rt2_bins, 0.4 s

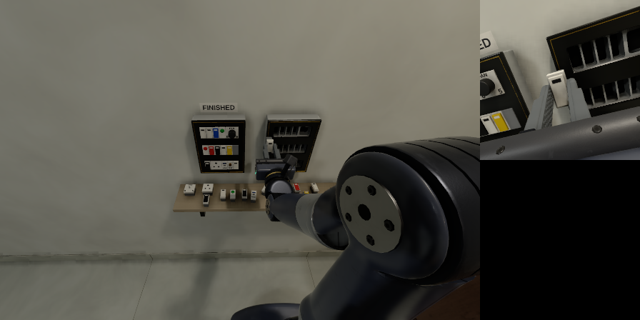R 533 43 1089, 99 1 10, 1 -100 0, 21. Base. Camera 26 153 1459, 77 -1 -64, -2 -100 0

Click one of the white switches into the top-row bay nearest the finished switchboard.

0 140 106 143 127 117 125 225 128 128 128
